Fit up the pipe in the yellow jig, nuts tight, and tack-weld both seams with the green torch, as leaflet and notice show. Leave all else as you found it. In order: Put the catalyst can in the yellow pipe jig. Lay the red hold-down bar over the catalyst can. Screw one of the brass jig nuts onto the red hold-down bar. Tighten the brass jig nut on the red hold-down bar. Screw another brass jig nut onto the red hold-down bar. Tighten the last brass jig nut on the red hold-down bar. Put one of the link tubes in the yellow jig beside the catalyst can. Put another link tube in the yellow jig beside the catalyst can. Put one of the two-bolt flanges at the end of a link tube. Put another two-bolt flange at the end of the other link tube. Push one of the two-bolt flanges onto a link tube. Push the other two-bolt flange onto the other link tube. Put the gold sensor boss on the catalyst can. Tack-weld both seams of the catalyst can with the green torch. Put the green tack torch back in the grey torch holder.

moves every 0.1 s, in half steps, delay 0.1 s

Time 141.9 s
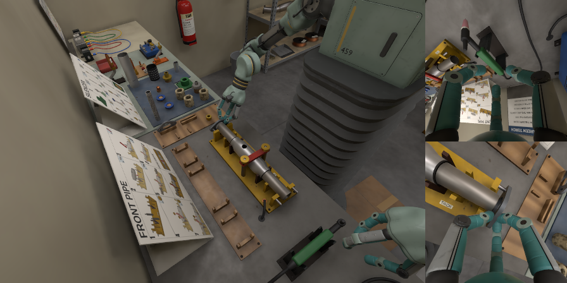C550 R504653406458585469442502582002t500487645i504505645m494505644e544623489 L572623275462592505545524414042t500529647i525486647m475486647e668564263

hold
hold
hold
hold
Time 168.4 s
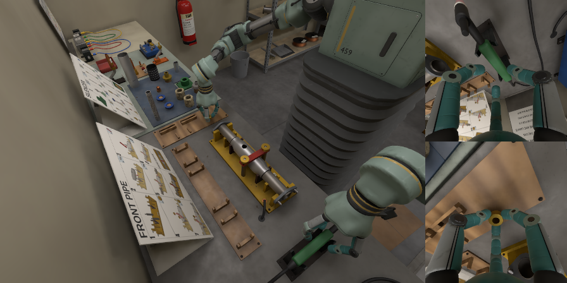C550 R485665425500600501583501444022t500481646i516509646m484509646e523603486 L558635283477596486553500415046t500531647i527484646m473484647e638565262

Rt500506497m509495495
Ri492495496m509496496
hold
R504494499t500508496i490494495m510495495
R504482499m511495495
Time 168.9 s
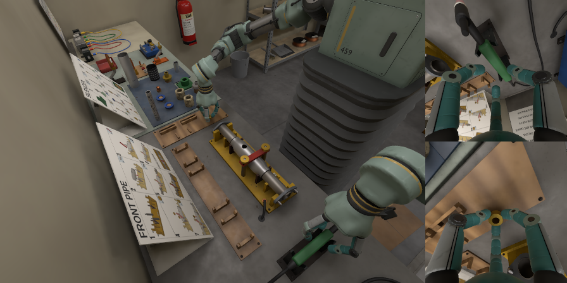C550 R486665425500600501583501444022t500481646i516509646m484509646e523603486 L558635283477596486553500415046t500531647i527484646m473484647e638565262

R504464499500498500500i489493494m511494494
R510430489500494500500t500509497i488493494m512494494
R517400477500490500500t500509496i487492493m513493493
R529384453500486500500t500510496
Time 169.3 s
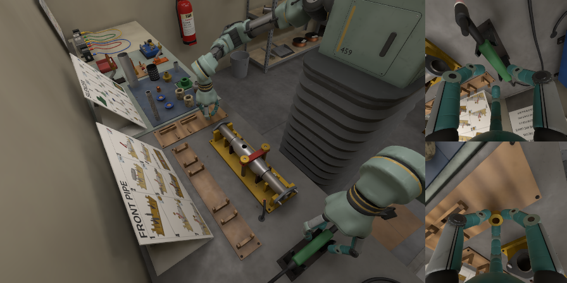C550 R486661425500600501583501445022t500481646i516509646m484509646e521600487 L558635283477596486553500415046t500531647i527484646m473484647e638565262

R544386431500482500500
R560408402500478500500t500509496i488493494m512494494
R574434376500478500500e451496397
R582458360500478500500e454506375
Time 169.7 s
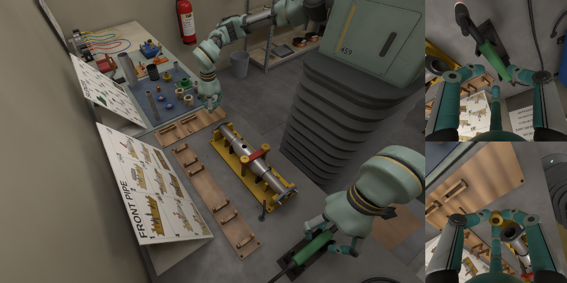C550 R491644416499600500588501452021t500481646i516509646m484509646e515593482 L558635283477596486553500415046t500531647i527484646m473484647e638565262

R587470354500478500500e461512361
R584478359500478500500e469510361
R582484368500480500500e478510365
R575494382500482500500e489514377
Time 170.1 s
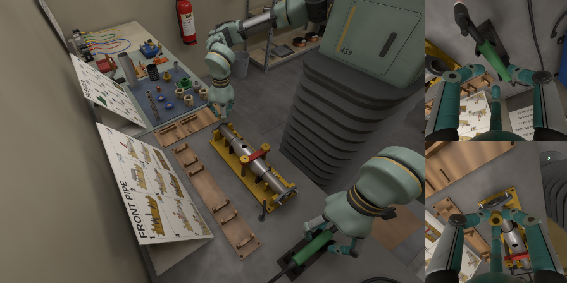C550 R503638395499600500593501463021t500481646i516509646m484509646e508592463 L558635283477596486553500415046t500531647i527484646m473484647e638565262

R570500394500484500500e498518387
R566506401500484500500e507522395 L504500501
R563508408500486500500e511524404
R554506420500488500500i489493494m511495495
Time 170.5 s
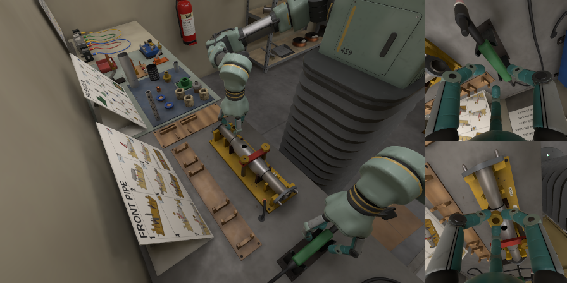C550 R513638378499600501596501471021t500481646i516509646m484509646e506593445 L558635283477596486553500415046t500531647i527484646m473484647e638565262

R544504437498490500500
R529502460
hold
hold
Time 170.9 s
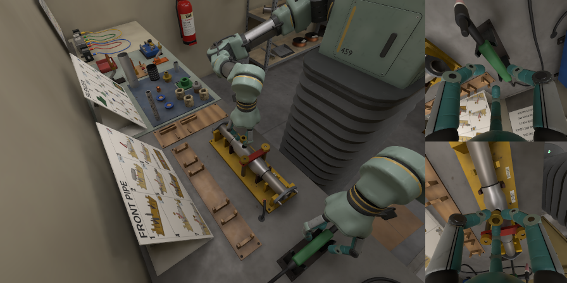C550 R520640367499600500597501477022t500481646i516509646m484509646e508595433 L558635283477596486553500415046t500531647i527484646m473484647e638565262

hold
hold
hold
hold
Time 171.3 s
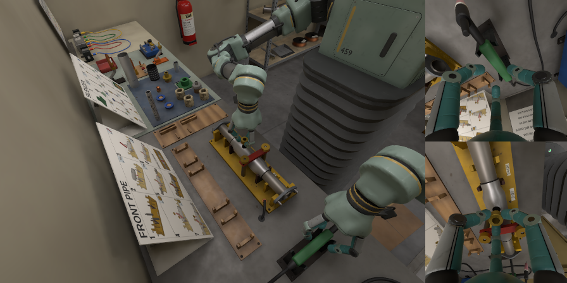C550 R521640366500600500597500478022t500481646i516509646m484509646e508595432 L558635283477596486553500415046t500531647i527484646m473484647e638565262

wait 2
R504504501
R506512500
R506518500
R506518499
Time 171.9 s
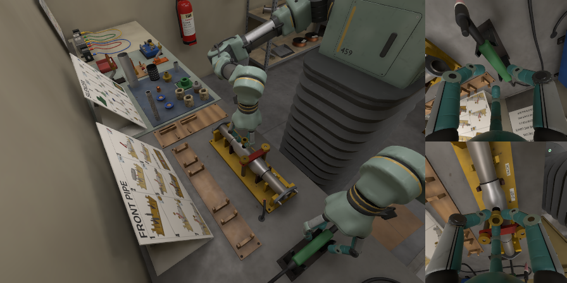C550 R521641366500600500597500478022t500481646i516509646m484509646e508596432 L558635283477596486553500415046t500531647i527484646m473484647e638565262

R506516499
R506516499
R504514499
R504514499
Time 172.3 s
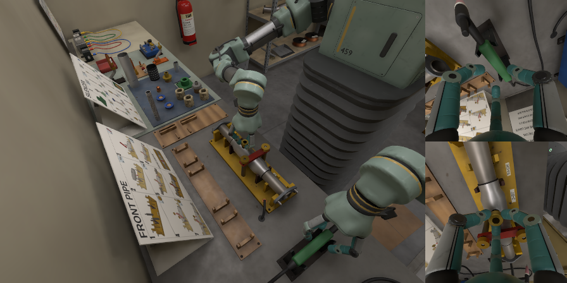C550 R521644366500600500597500478022t500481646i516509646m484509646e509598432 L558635283477596486553500415046t500531647i527484646m473484647e638565262

R504512499
R504512499
hold
hold
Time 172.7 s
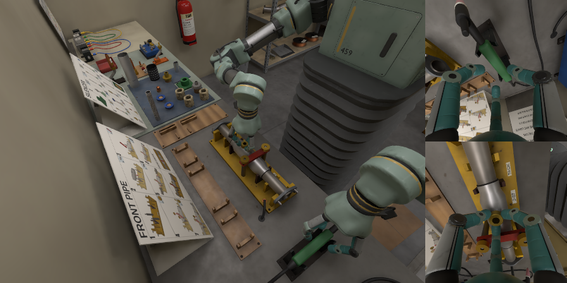C550 R521646366500600500597500478022t500481646i516509646m484509646e510600433 L558635283477596486553500415046t500531647i527484646m473484647e638565262

hold
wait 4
Rt500505498i494496497m505497498
Rt500499500i499500500m500499500
Rt500498500i501501500m499501500
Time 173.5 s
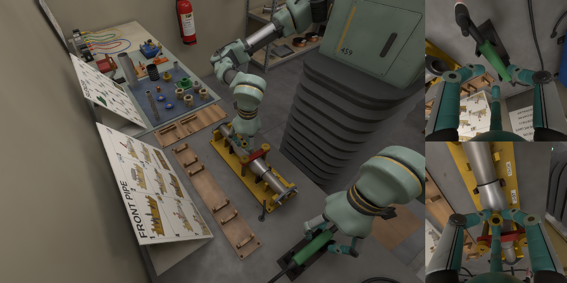C550 R521646366500600500597500478022t500481646i517509646m484509646e510601433 L558635283477596486553500415046t500531647i527484646m473484647e638565262

Rt500497500i502501500m497502500
Rt500497499i503502499m496502500
Rt500498500
Ri502501500m496502501
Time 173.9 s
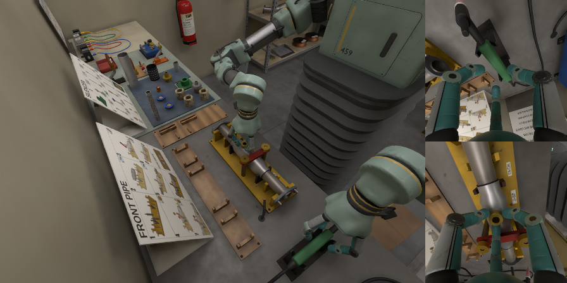C550 R521646366500600500597500478027t500478646i519510646m483510645e510601433 L558635283477596486553500415046t500531647i527484646m473484647e638565262

Rm496502501
Rm496503502
Rm496503502
hold
Rm496503502
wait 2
R506488499m496503502 L499516496
R504472501500502500500 L494532493498500500500
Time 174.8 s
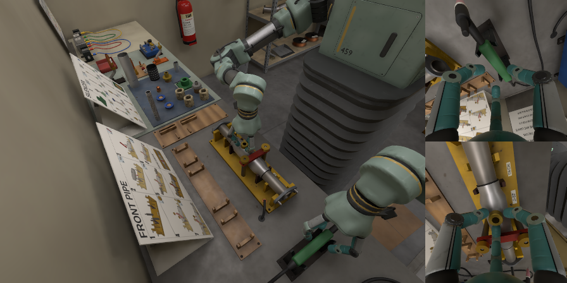C550 R521646366500600500597500478031t500476646i521511646m481511645e510600433 L558635283477596486553500415046t500531647i527484646m473484647e638565262

R495452514496514499500e487478522 L492548492
R483438529491532496500t500499500i501501500m500499500 L492554492498500499500
R467432558482556492500 L492550492
R455434582472578486500 L492544494
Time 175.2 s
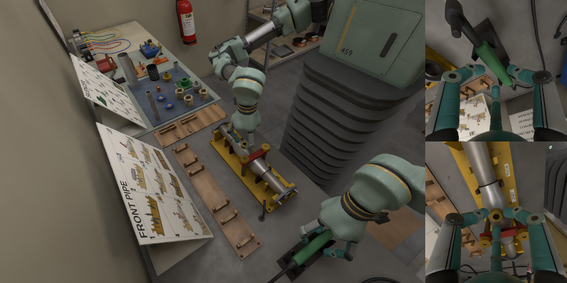C550 R520641367500600498596499472034t500476646i521511646m477514647e508597435 L557641282477596485553499415046t500531647i527484646m473484647e636568262

R444444603468592481500t500499500e506492672 L497530495
R438456615466600473500e527502687
R438472621467602467500e546506691 Li501502501
R436482623468600465500e560498689 Li502502501
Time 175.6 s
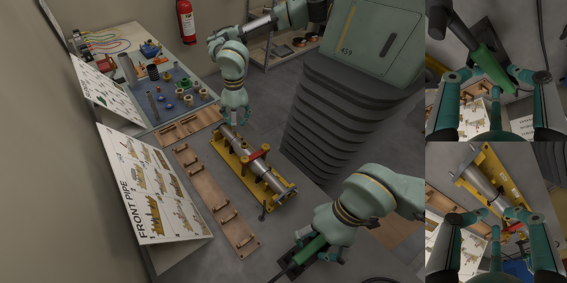C550 R513633379504599484579487440035t500475646i522512646m478513647e507593458 L555646281478596485553499415046t500531647i526483646m473484647e634571263

R438490621468596465500t500500501e572492678
R441492616471590466500 Li501503500
R449494600474578470500
R459494583479564474500 Li501504500
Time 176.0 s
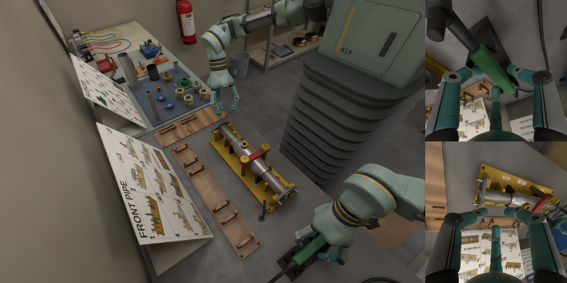C550 R502630399508592462528461412035t500475647i522512646m478513647e517592487 L555646281478596485553499415047t500531647i527483647m473484647e635571263

R472496559485548481500
R481498540489532488500 Li501504499
R491498523494518493500 Li501505499
hold
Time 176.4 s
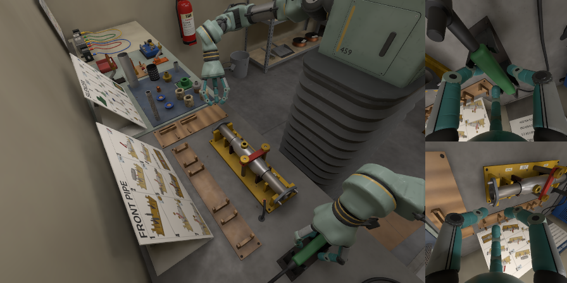C550 R496629409506587451498451413035t500475647i522512646m478513647e525586502 L555646281478596485553499415047t500531647i527483647m473484647e635571263

hold
hold
Li502505500
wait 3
Li502506500
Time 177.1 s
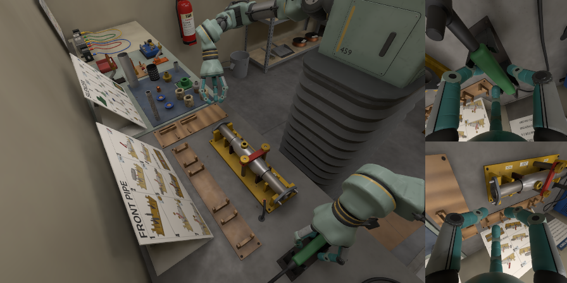C550 R495629411506586449492450414035t500475647i522512646m478513647e526585503 L555646281478596485554499416047t500531647i527484647m473484647e635571263

R506500499 L506500499
hold
Li501506499
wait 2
Lt500491500i493506500m505503500
Lt500490500i491506500
Lt500495500i494504500m505504500
Li495504500m505504500
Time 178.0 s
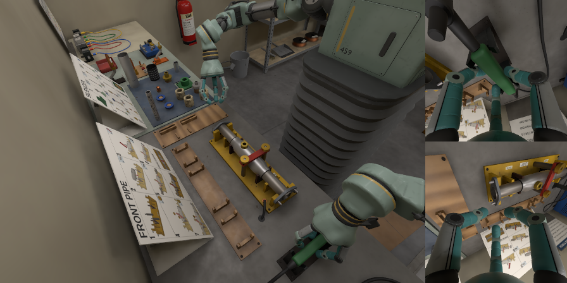C550 R495630411506586449492450414035t500475647i522512646m478513647e526585503 L555647281478596485554499416037t500525647i523486647m476486647e635571263

Lt500496499i498504499m504503498
Lt500489496i490508495m511507495
Lt500483493i484512491m517510491
Li484512490
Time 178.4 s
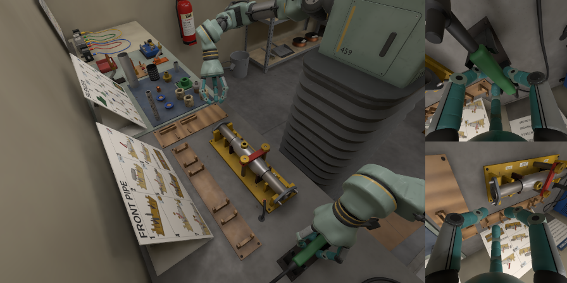C550 R495630411506586449492450414035t500475647i522512646m478513647e526585503 L556647281478596485553499415027t500523647i516488646m482488646e635571263

Lt500481491i485513490m514511492
Lt500479489i487514490m510512492
Lt500478489i489515492m509513493
Li491515492m509514493
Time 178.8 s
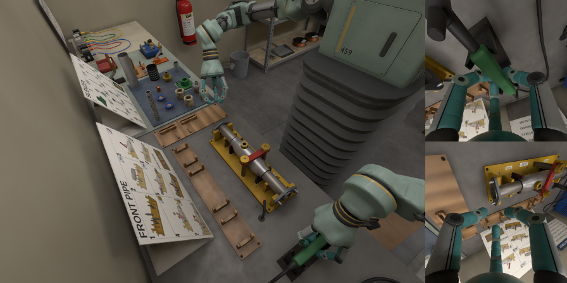C550 R495630411506586449492450414035t500475647i522512646m478513647e526585503 L556647281478596484553499415019t500522646i510489643m488489643e635571263

hold
Lt500478489i492516492m508515493
hold
Lt500477488i492517492m507515493
hold
Lt500476487i493517492m506516493
hold
L502498500t500475487m505516494
Li494518493m504516494
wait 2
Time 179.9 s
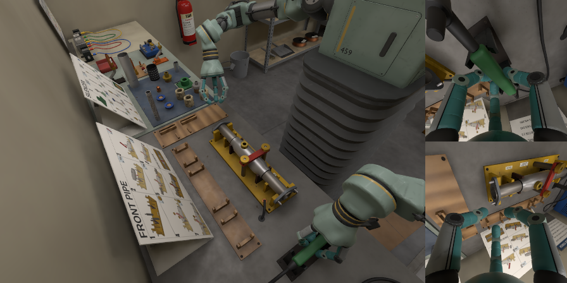C550 R495630411506586449492450414035t500475647i522512646m478513647e527585503 L555647281478596485553499415019t500522646i510489644m488489644e635571263

L504484501t500476487i495518492m503517494
L502466501
L500438506i496519493m502517495
L493412514500498502500
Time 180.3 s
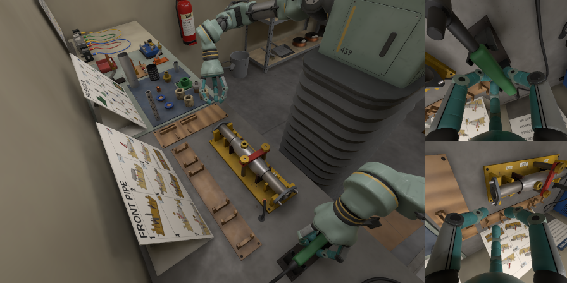C550 R495630411506586449492450414035t500475647i522512646m478513647e526585503 L555644281478596485553499415019t500523646i510489644m488490644e635570263

L484394527499494502500t500473485i494520491m504518493
L471390538497488503500t500471483i491522489m508520491
L453408551495478503500t500469481i488523486m510522488
L439430561493466504500t500470482m510522489
